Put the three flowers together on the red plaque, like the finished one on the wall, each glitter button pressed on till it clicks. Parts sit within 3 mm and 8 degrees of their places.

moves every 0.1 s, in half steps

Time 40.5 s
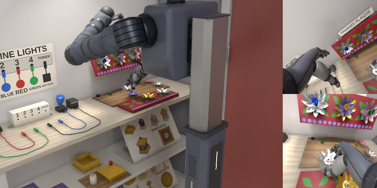C520 R479652681458590485465500594043t515507624i515585625m506544570r490541562l479540556e589610665 L441593670500600500569500427096t515512623i521394624m504394625r487393622l472396602e428579585

R524500407500500496500e514520469
R519504423e511518474
R513510445501498498500
R507516465
R505520484
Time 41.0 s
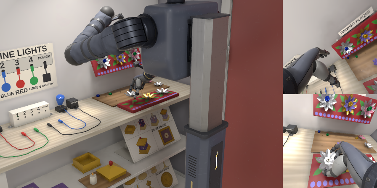C520 R484654662460591485465500594043t515507624i515585625m506544570r490541562l479540555e592614658 L441593670500600500569500427096t515512623i521394624m504394625r487393622l472396602e428579585

R501518494
R501510498
hold
hold
hold
hold
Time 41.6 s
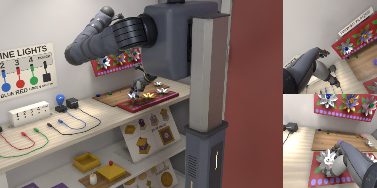C520 R484656662460591485464500593043t515507624i515585625m506544570r490541562l479540555e593615657 L441593670500600500569500427096t515512623i521394624m504394625r487393622l472396602e428579585

R498502499502502497500
R498506499502502492500
R498508499
R498508499501500498500
hold
